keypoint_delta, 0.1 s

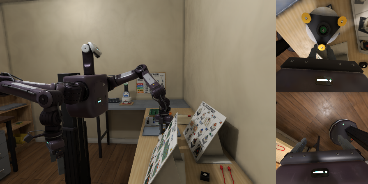R -356 400 643, 0 100 0, -65 0 76, 110. L 160 440 1041, 0 100 0, 80 0 -59, 31. Base. Camera 545, 0 15 99, 100 3 0

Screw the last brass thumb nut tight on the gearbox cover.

R500500500 L500501500510500520492500481
